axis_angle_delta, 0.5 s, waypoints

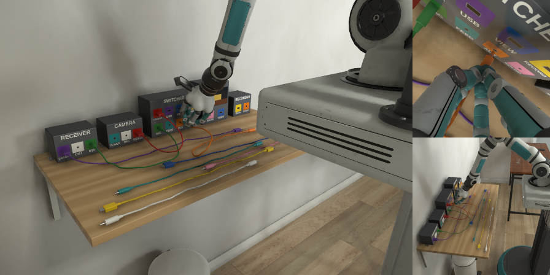R 687 -27 972, 55 12 -83, -21 -94 -28, 1, tips 0 -6 147, 7 0 150, 3 8 151, -6 9 147, -10 -5 147. Base. Camera -161 588 1336, 71 -59 -38, -63 -77 1

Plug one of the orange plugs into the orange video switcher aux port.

position: 0.7 0.0 0.0; rotation: -0.77 0.64 -0.06 0.6; gripper: 4.5; thumb: 0.0 3.0 -2.4; index: -4.6 1.3 -4.2; middle: -2.6 -4.0 -4.2; ring: 2.3 -3.2 -3.5; little: 3.8 1.4 -3.6
base: 0.0 0.0 0.0
